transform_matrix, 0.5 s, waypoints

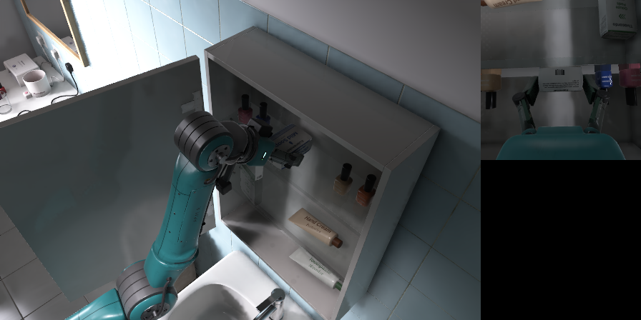R 1059 -150 1599, 79 -1 -61, 1 100 0, 76. Camera 607 -542 2203, 45 51 -73, 74 -67 -1
matrix: -0.610 0.006 0.793 1.059 0.003 1.000 -0.005 -0.150 -0.793 -0.001 -0.610 1.599; gripper: 0.076

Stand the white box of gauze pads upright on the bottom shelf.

matrix: -0.404 -0.034 0.914 0.998 -0.011 0.999 0.033 -0.150 -0.915 0.003 -0.404 1.606
